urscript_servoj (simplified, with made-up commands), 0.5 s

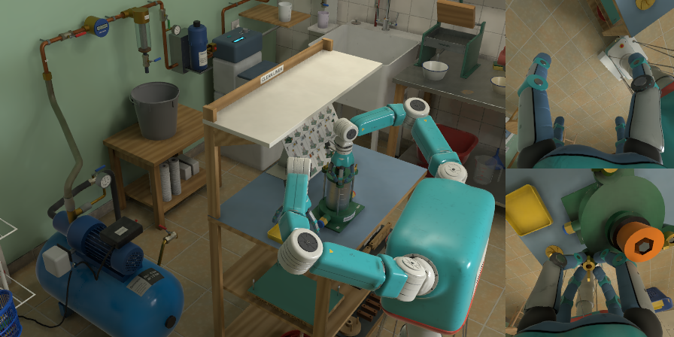R joints 99 73 -82 109 -72 87 39, 435 -273 212, 0 1 -100, -96 -29 0, 18, tips 0 -16 124, 17 0 123, 0 16 123, -17 0 123. L joints 105 59 -67 102 -66 102 -20, 417 179 312, 0 0 -100, 0 -100 0, 126, tips 0 73 123, 73 0 123, 0 -73 123, -73 0 123. Torso joints 397. Base. Camera -156 1532 1486, 39 -74 -55, -88 -47 0
right: servoj([1.7279, 1.2771, -1.4349, 1.9098, -1.2579, 1.5141, 0.6839])
right: rq_move(218)
right: set_thumb([0.000, -0.016, 0.124])
right: set_index([0.017, 0.000, 0.123])
right: set_middle([0.000, 0.016, 0.123])
right: set_ring([-0.017, 0.000, 0.123])
left: servoj([1.8355, 1.0288, -1.1772, 1.7806, -1.1455, 1.7756, -0.3563])
left: rq_move(0)
left: set_thumb([0.000, 0.073, 0.123])
left: set_index([0.073, 0.000, 0.123])
left: set_middle([0.000, -0.073, 0.123])
left: set_ring([-0.073, 0.000, 0.123])
set_torso([0.397])
set_base([0.000, 0.000, 0.0000])

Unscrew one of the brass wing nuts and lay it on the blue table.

right: servoj([1.7034, 1.2736, -1.4024, 1.9118, -1.2735, 1.5301, 0.3053])
right: rq_move(238)
right: set_thumb([0.000, -0.010, 0.123])
right: set_index([0.013, 0.000, 0.123])
right: set_middle([0.000, 0.011, 0.123])
right: set_ring([-0.013, 0.000, 0.123])
left: servoj([1.8360, 1.0278, -1.1774, 1.7797, -1.1456, 1.7759, -0.3560])
